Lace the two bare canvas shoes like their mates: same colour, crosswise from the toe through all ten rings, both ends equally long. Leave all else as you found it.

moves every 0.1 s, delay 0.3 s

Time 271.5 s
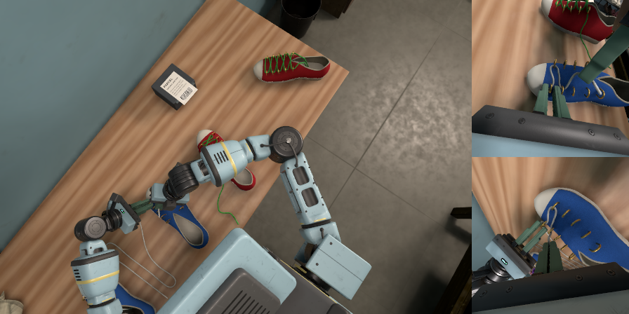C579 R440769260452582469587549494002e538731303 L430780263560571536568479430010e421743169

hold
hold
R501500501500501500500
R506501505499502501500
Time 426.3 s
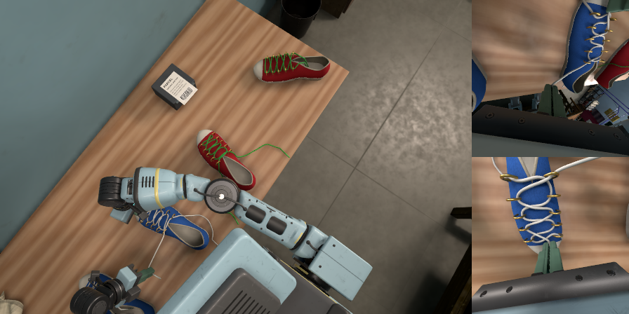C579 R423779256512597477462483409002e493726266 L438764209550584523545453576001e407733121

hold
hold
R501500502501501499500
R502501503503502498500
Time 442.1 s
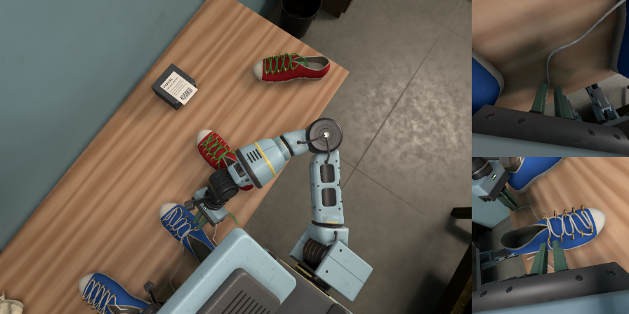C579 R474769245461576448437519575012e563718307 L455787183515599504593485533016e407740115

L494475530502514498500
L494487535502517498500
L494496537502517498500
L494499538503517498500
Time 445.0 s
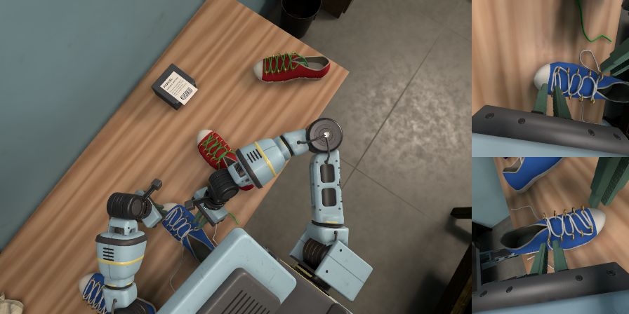C579 R474769245461576448437519575012e563718307 L444771256525597497564481426012e431730182

L499506498510494512500
L500506499510495512500
L500505499508496510500
L500504499506496508500
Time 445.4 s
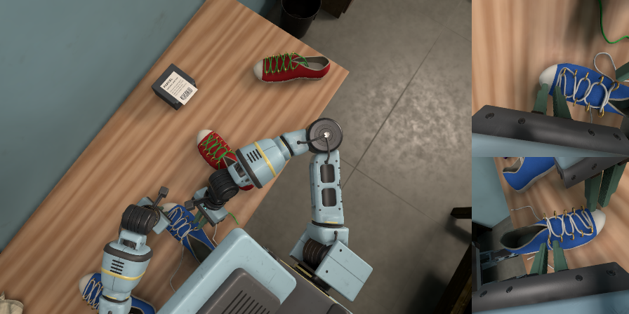C579 R474769245461576448437519575012e563718307 L443773255509599511572501430012e424730174

L500506499504497505500
L501508499502499502500
L501509499501500501500
L501507499
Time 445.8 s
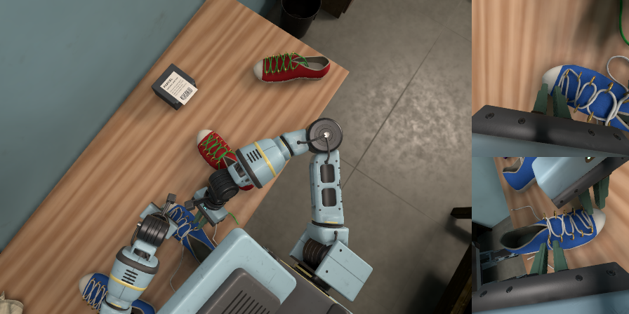C579 R474769245461576448437519575012e563718307 L443776255492597523575522437012e421730170

L500505500
L498503502
L497502504
L496502505
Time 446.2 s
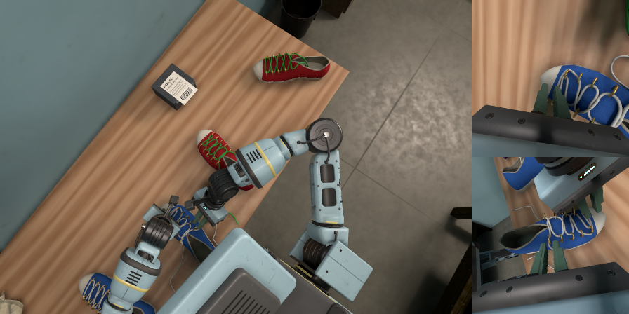C579 R474769245461576448437519575012e563718307 L444779254489596526575525438012e420732169

L496502504
L497500503
L498495503
L499491502499501499500
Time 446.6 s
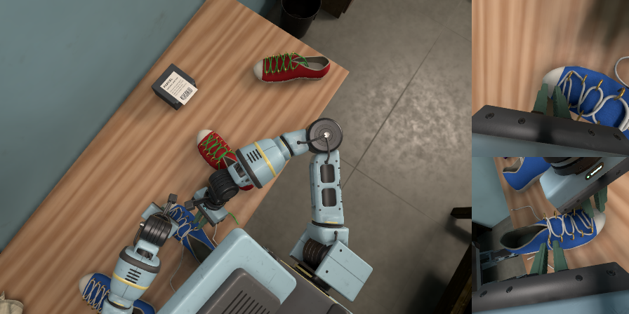C579 R474769245461576448437519575012e563718307 L442780256489596525575525438012e421733169

L501492501495502496500
L502495499491504493500
R500500500 L503497499488505491500
L503498499487505490500
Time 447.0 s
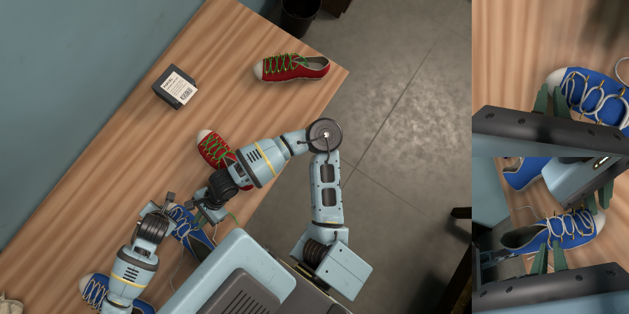C579 R474769245461576448437519575012e563718307 L442778257490596525574524438012e421732170

L504498498488506491500
L504498498488506491500
L504497499490505492500
L503498499492503494500
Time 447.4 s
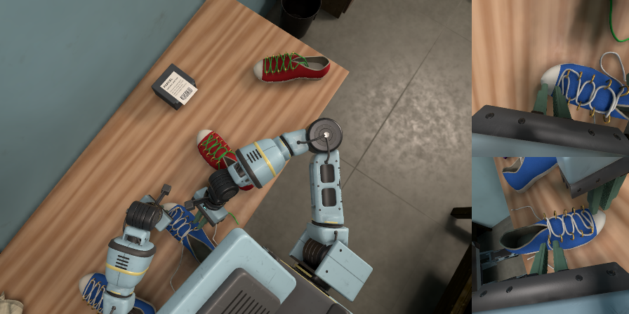C579 R474769245461576448437519575012e563718307 L443776256506600506571500429012e426731176

L502499499495502496500
L501499499497502497500
hold
hold
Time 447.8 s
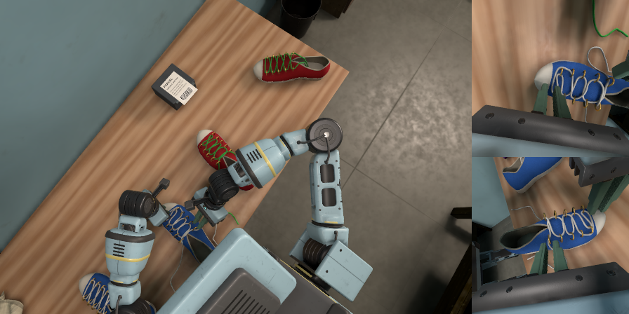C579 R474769245461576448437519575012e563718307 L445775256517598491565482426012e432731183

R498504497 L500501500501497499497
R497507494 L499501499502495496500e493500494
R496508493 L498502498503492493500
R496508494 L497502498505488490500
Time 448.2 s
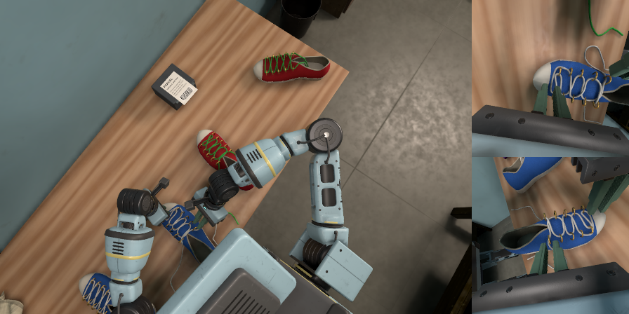C579 R474769245461576448437518575012e563718307 L445775255519598490564480426012e433731184

R496507495 L498503498506487489500
R497505496500500500488 L498502498505488490500
R499503498 L500503498504491492500
R500501500 L501504499503494494500
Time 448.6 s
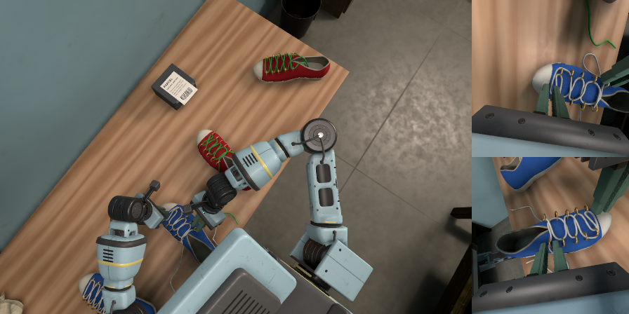C579 R472773242461576448437519575012e560719307 L444776255531595499571476434008e429733180

L502506500502497497500
L503508501
hold
L501502500
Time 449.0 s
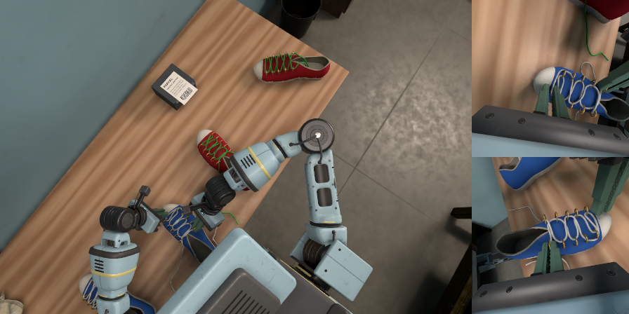C579 R471774242461576448437519575003e558719307 L444777254541591509576471442008e423739173

hold
hold
L502500500
L504500499
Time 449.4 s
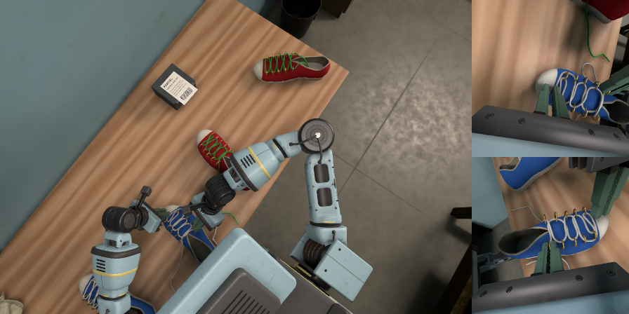C579 R471774242461576448437519575003e558720307 L445779254541591509576471442008e423740173

L504500499
L503500499
L502500499
hold
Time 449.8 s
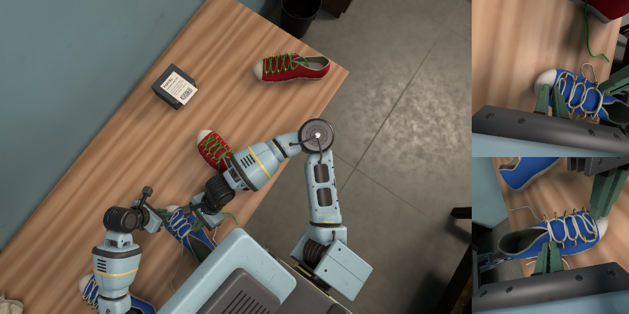C579 R471774242461576448437519575003e558719307 L446779254541591509576471442008e423740172

hold
L501501500
L501502500
L502503501
L502503501
